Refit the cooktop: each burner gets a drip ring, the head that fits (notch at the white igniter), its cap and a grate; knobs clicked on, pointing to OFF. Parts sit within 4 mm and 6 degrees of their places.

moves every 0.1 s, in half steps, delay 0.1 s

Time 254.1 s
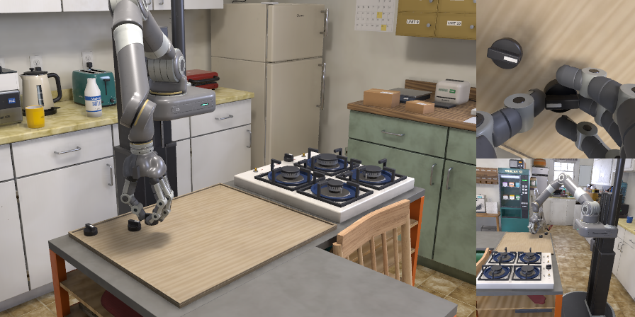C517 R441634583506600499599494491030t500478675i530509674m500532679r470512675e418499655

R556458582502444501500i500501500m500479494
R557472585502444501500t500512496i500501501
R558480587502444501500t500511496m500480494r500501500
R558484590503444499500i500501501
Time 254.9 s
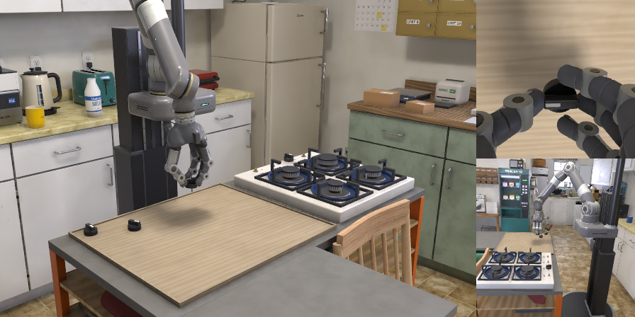C517 R468625624503600503569495573031t500477675i530510676m500531679r470513675e424481671

R561494589501448498500t500512496m500480495
R558494590501448498500
R558494590502448501500
R561494589502448501500
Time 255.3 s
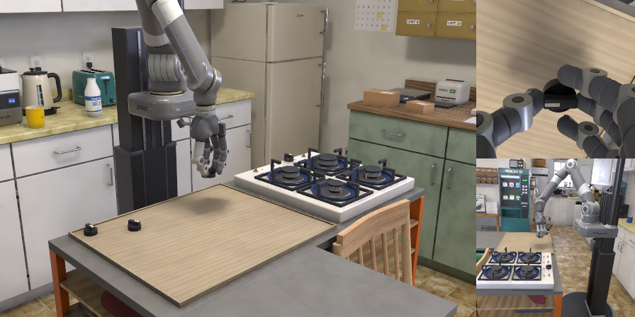C517 R480623641502600504539495592030t500477676i530510676m500531679r470513675e429477676

R561494589501448498500
R559494588501446498500t500511496m500481495
R558494590502446501500
R558496590502448501500
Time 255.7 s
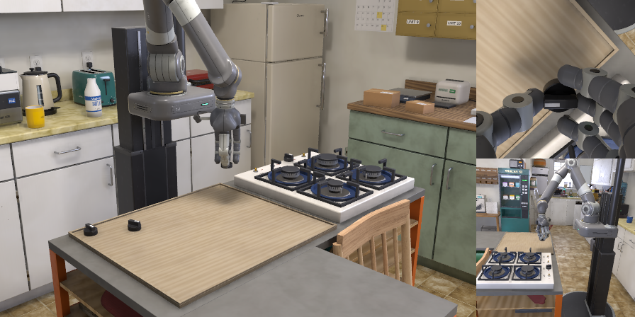C517 R495622664499600505494495600030t500477676i530510676m500531679r470513675e437475679

R559498588501450498500
R559500588501448498500
R560502591502448501500
R558506587502448501500
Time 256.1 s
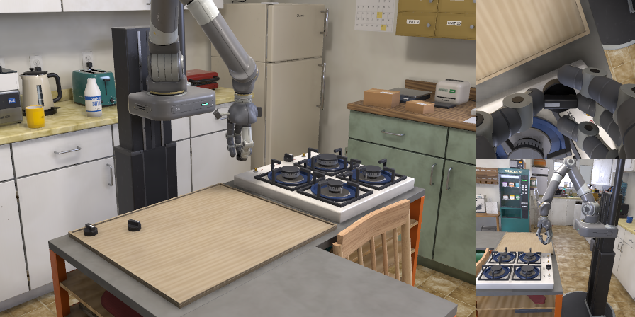C517 R506622681498600505460495591030t500477676i530510676m500531679r470513675e447475680

R554512581501450498500
R545518566501458498500
R528524542501470498500
R515520523501482498500
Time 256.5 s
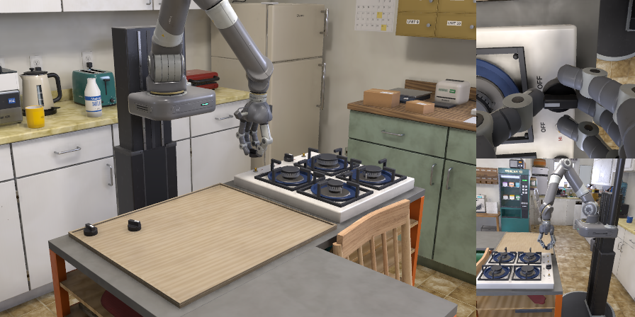C517 R516626695496600504433495574030t500477676i530510676m500531679r470513675e459479678

hold
R499502502
hold
hold
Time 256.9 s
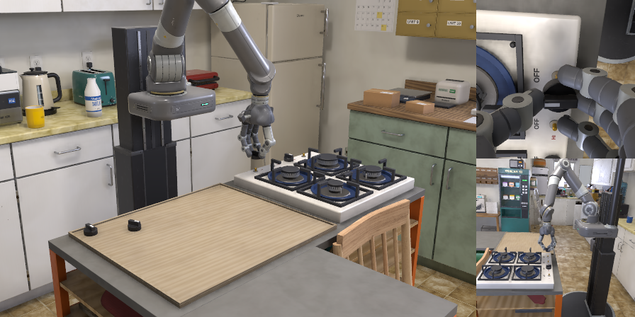C517 R517627696497600504431495572030t500477676i530510676m500531679r470514675e460480678

R498516499505500503500
R498534499506500506500
R501540498504500505500t500510497m500481494
R501534498
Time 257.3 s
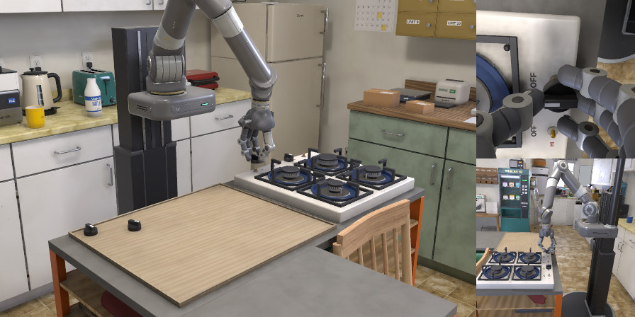C517 R517634696494600507431490572030t500477676i530510676m500530679r470513675e464485673

R499522502
R499510502
R500506500
R500506500m500482495
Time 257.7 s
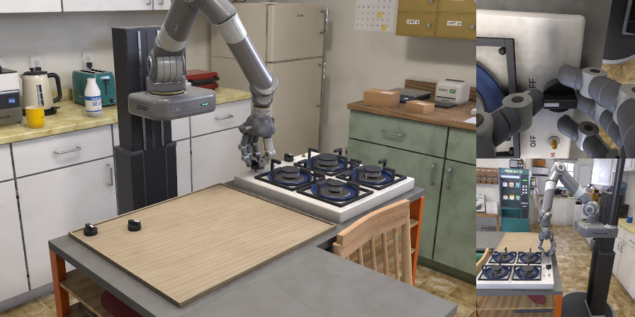C517 R516637696494600507431490572030t500476676i530510676m500530679r470513675e466488672

R500506500
R500506500
hold
hold
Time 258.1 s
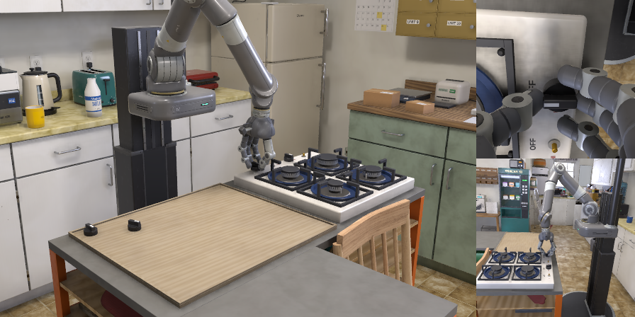C517 R516638696494600507431491572031t500476676i530510676m500530679r470513675e467488672

hold
R500506500500502500500
R500514500
R500516500
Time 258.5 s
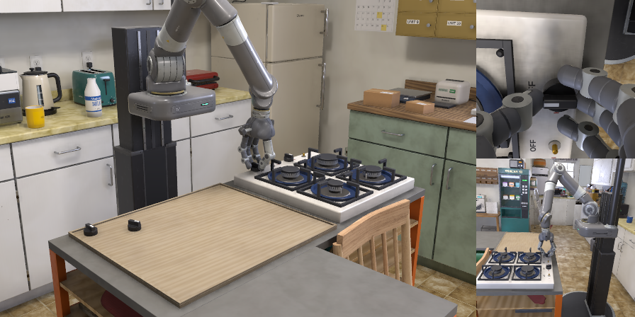C517 R516639696494600507432490572030t500477676i530510676m500530679r470513675e468489672

R500516500t500510497i500501500m500483495
R500520500
R500520500t500514495m500485497
Rt500515494i500499500m500484497r500499500
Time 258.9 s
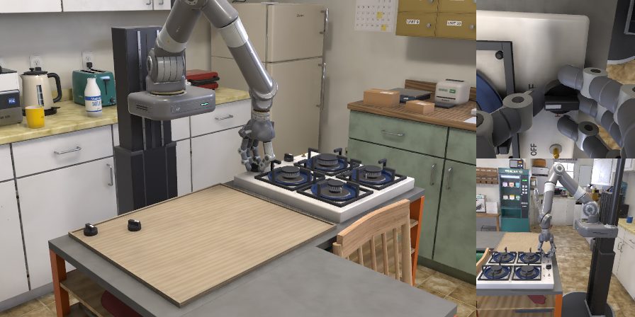C517 R516640696494600507432491572031t500477675i530511676m500532678r470513675e469490671

R499512502t500516494i500498500m500482498
R499502502t500516494i500498499m500480496r500498500
R496490502i500498499e489496498
R496488502
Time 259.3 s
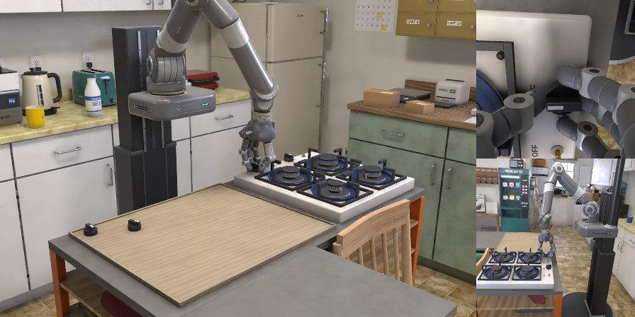C517 R517640696494600507432491572031t500479675i530509675m500533680r470512675e468490671

R498488503t500515495
Rt500514495i500501500m500481495r500501500
Rt500513495i500501501m500482495
R499492502t500512495i500502501m500483495r500502500
Rt500511496i500502501m500484495
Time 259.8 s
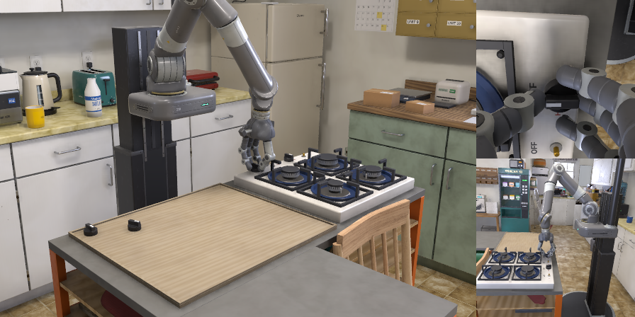C517 R516639696494600507432491572031t500478675i530510676m500532680r470513675e468489671

Rt500508498m500488497
R499496502t500503499i500499500m500496499r500499500
R499500502t500500499i500500499m500501500r500499500
Rt500499499i500502500m500502500r500502500
Rt500498499i500504500m500504500r500504500
Rt500497500i500505501m500505500r500505501
Rt500487500i500518502m500509499r500516502
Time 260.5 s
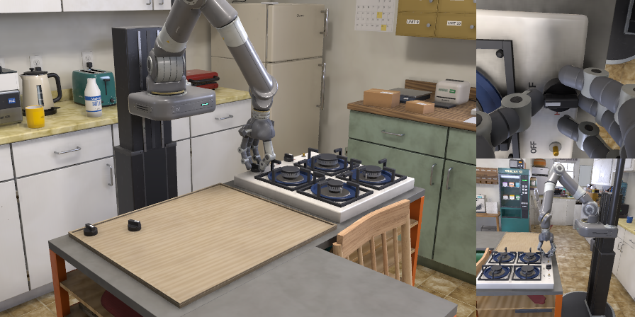C517 R516639696494600507432491572037t500475675i530513676m500535680r470515675e468489671

Rt500486500i500520502m500507498r500519502
Rt500489500i500517501m500501498
Rt500495500i500510501m500496499r500508501
R500498500t500501500i500502500m500495499r500501500
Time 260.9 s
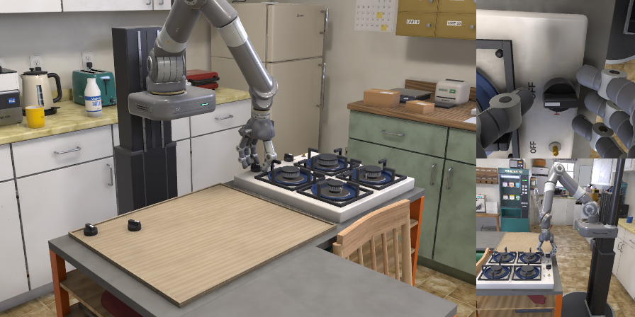C517 R516639696494600507432491572056t500462676i530533678m500541678r470533678e468489671

R500482500m500495499
R498464496500504500500t500501500i500499500m500499500r500499500
R481454477500522500500t500505499i500497500m500498500r500497500
R460452453500542500500t500501500i500500501m500500501r500500501
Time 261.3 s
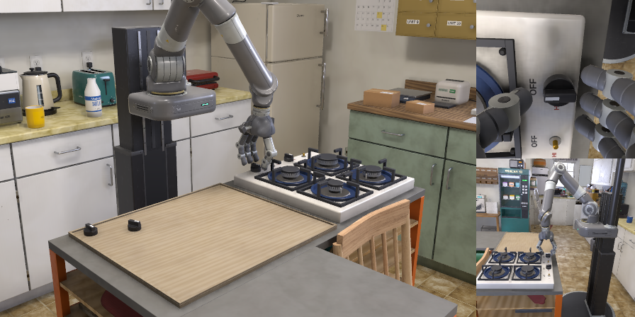C517 R516634696494600507434491575050t500463676i530534678m500537678r470534678e461485673

R443464431500554500500t500505499i500498500m500497500r500498500
R434478424500560500500t500499501i500501500r500501500
R431488420500560500500
R431494417500558500500i500501500
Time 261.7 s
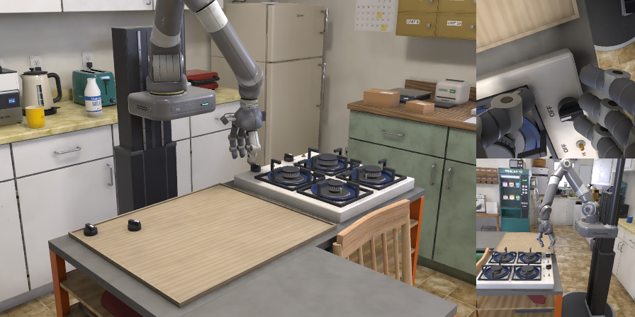C517 R503627681498600508470491595045t500466676i530533678m500534678r470533678e445477676

R429498419500558500500t500499500
R429500419499556502500
R431500420499556502500
R431502420497556501500
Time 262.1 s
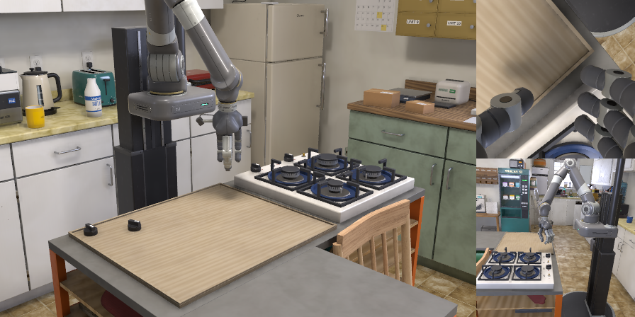C517 R488626663502600509514491599046t500464676i530534678m500534678r470534678e433476677

R431502417497556501500
R431502417499558502500
R429502419499558502500
R431504420499556502500
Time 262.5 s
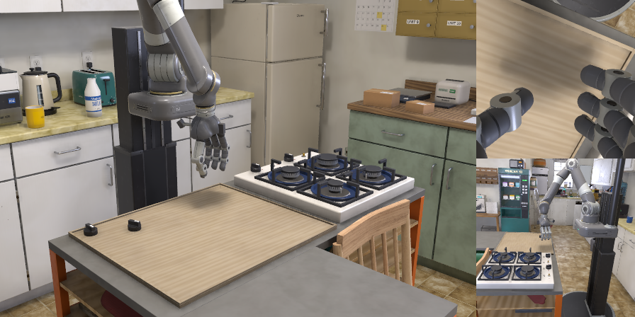C517 R472627645505600507555492583047t500464676i530534678m500534678r470534678e425477676

R431504420499556502500
R431504420499558502500
R431502420497558501500
R431504420497556501500
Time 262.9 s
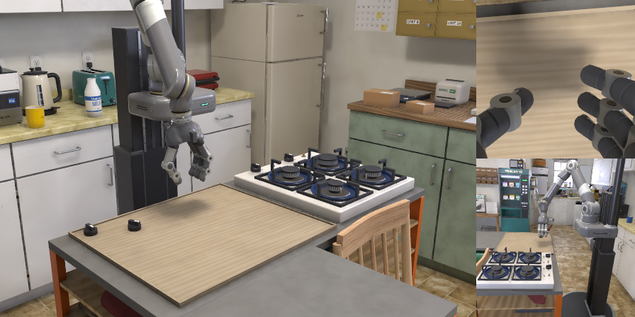C517 R457628627507600504586492551047t500464676i530534678m500534678r470534678e419480673

R431506420499556502500
R431508420499558502500
R431510420498558503500
R433512421499558502500e485532470
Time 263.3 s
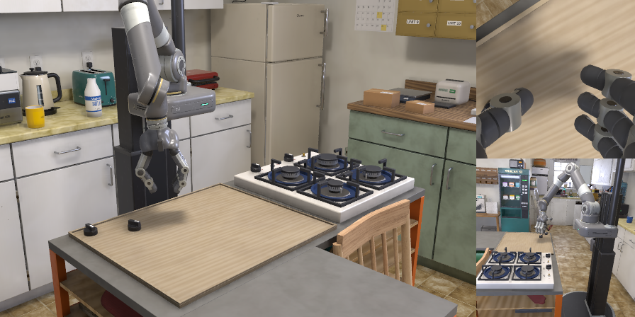C517 R439630607506600501600494504047t500464676i530534678m500534678r470534678e415485668

R437518426499556502500e486536469
R442524433499554502500
R461526452499540502500
R479526473499526502500
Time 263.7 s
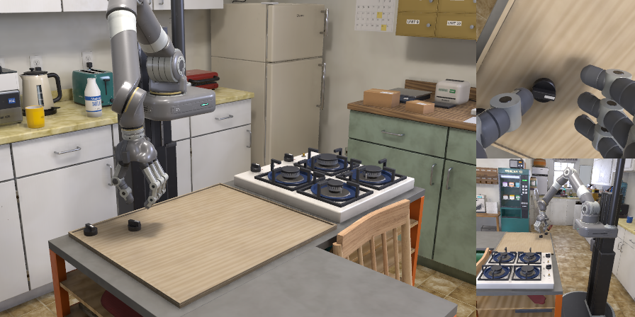C517 R428634593506600499595494468047t500464676i530534678m500534678r470534678e413494661

R492516490
R497504498497504501500
hold
hold
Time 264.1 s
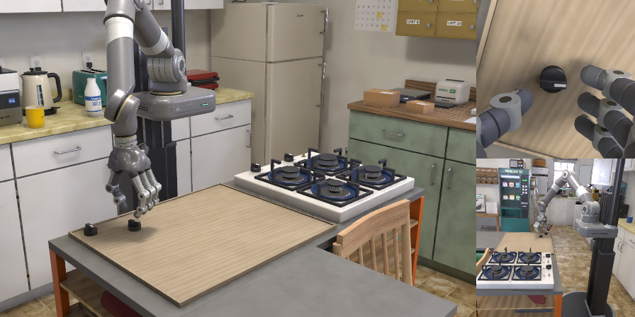C517 R426636591505600498591494460047t500464676i530534678m500534678r470534678e413495660

R502500501500498500500
hold
R500506500500500500500
R500518500500502500500
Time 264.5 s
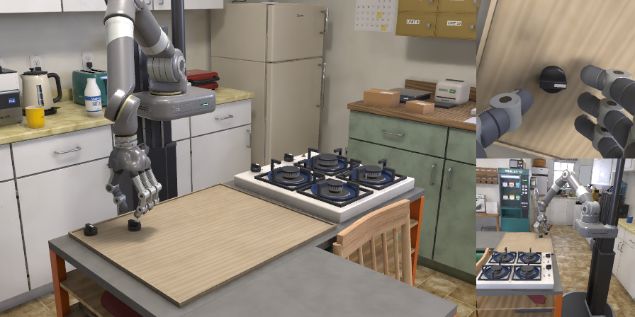C517 R426637591505600498592494460047t500464676i530534678m500534678r470534678e413495660

R502532501500504500500
R502544501
R500542500
R500532500
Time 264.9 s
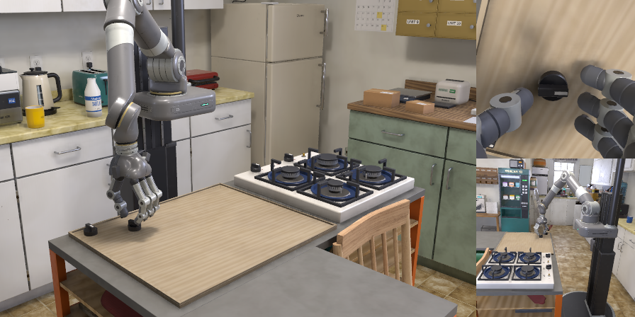C517 R426644592505600498591495458047t500464676i530534678m500534678r470534678e413500656

R500516500
R499506502
hold
hold
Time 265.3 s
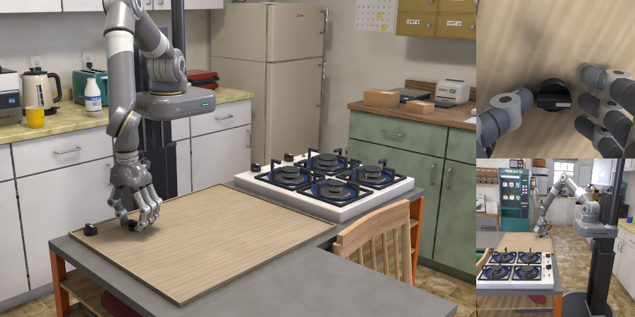C517 R426648592505600498591494459047t500464676i530534678m500534678r470534678e413502655

hold
Rt500508500i500492500m500492500r500492500
Rt500512500i500488500m500488500r500488500
Rt500512500i500488500m500488500r500488500
Rt500502500i500500499m500499500r500500499
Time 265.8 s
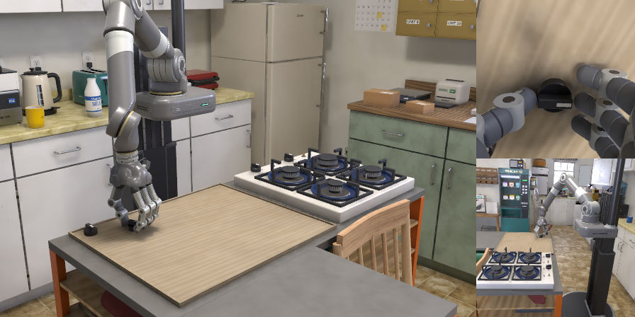C517 R426648591505600497591494459033t500471676i530525678m500527678r470525678e413502655

Rt500507497i500500499m500496498r500500499
Rt500515494i500496498m500491497r500496498
Rt500519492i500492497m500488496r500492497
Rt500516494m500487496
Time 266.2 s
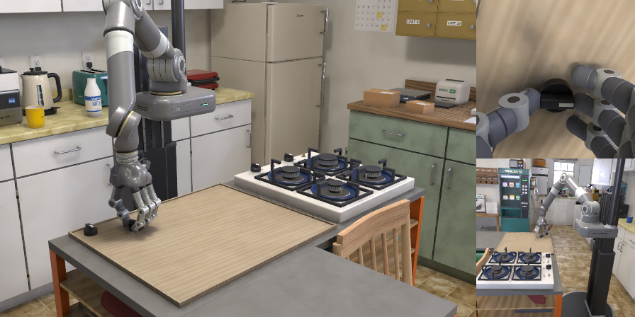C517 R426648591505600497591494459031t500475675i530521677m500529679r470521677e413502655

Rt500516495i500494499m500481495r500494499
Rt500514495m500479494
hold
Rt500515495i500498500m500477494r500498500
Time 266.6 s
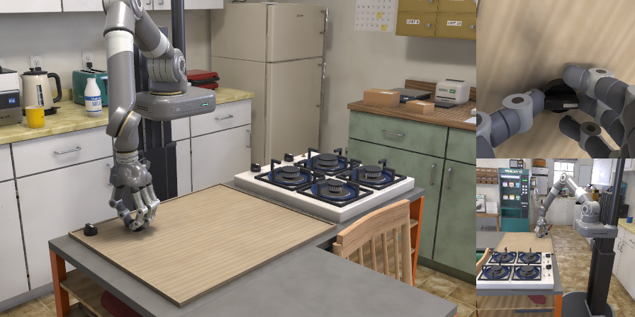C517 R426648591505600497591494459030t500478674i530514675m500531679r470514675e413502655

hold
R501496498
R503486499
R503470502i500498500m500476493r500498500
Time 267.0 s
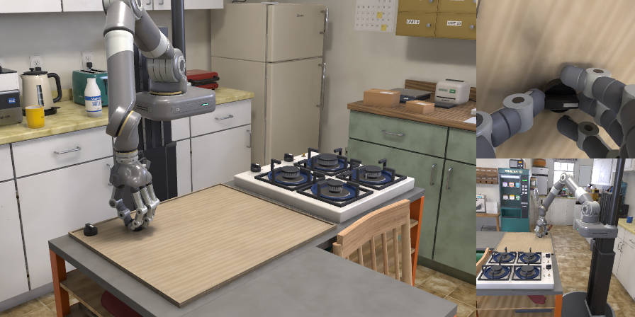C517 R426645591505600497591494459030t500478675i530513675m500531679r470513675e414501655

R507452509500502500500
R518442525500504500500
R536438545500506500500
R554446562500506500500
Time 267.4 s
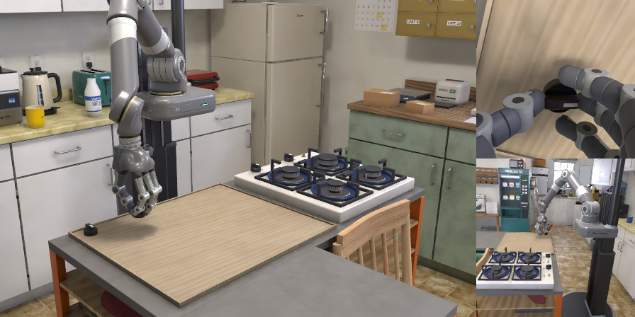C517 R430634597505600497590494456030t500478675i530511675m500531679r470511675e417491663

R560460571502506501500
R564472577503506499500
R565478578503506499500t500514496
R567484579502508501500t500513496r500501500
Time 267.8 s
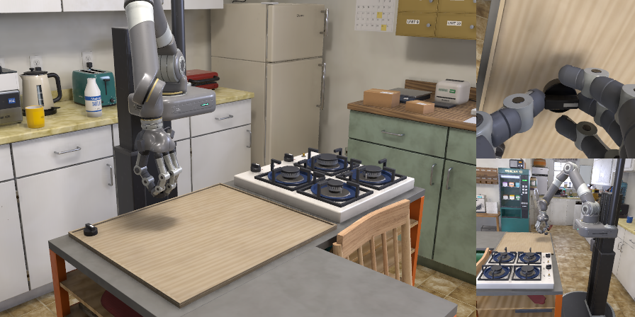C517 R446627615505600497587494451030t500478675i530511675m500531679r470511675e425480673

R569488580500508500500i500501500
R567492579501506498500
R565492578503506499500t500513495m500477493
R567494579503506499500
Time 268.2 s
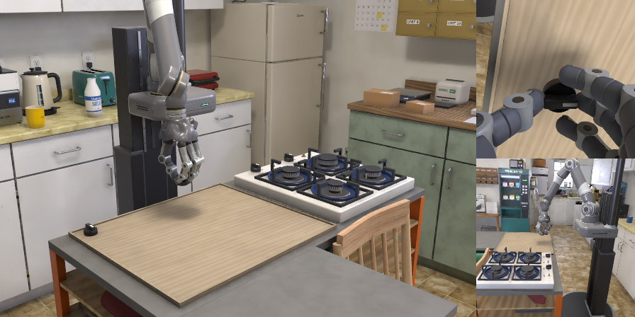C517 R459625630504600496585494447030t500477675i530512675m500531679r470512675e435473682

R569496580500506500500t500512496
R569494580500506500500r500501501
R566494581503506499500i500501501
R564496580503506499500
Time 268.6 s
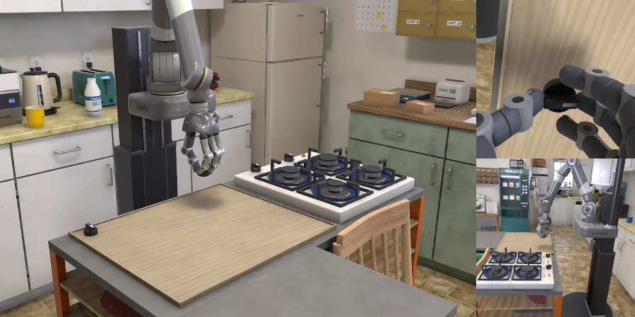C517 R476624650504600497581495442030t500477676i530513675m500530679r470513676e444469691

R567496579501506498500
R569494580501506498500
R567494579500506500500
R567494579500506500500t500511497m500479494
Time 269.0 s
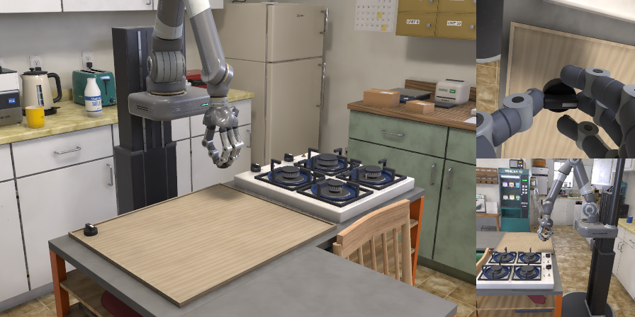C517 R491623668504600496579494438030t500477676i530513676m500530679r470513676e453466700

R567496579503508499500r500501500
R566496581503508499500t500511496i500501500
R567496579501506498500
R569496580501506498500
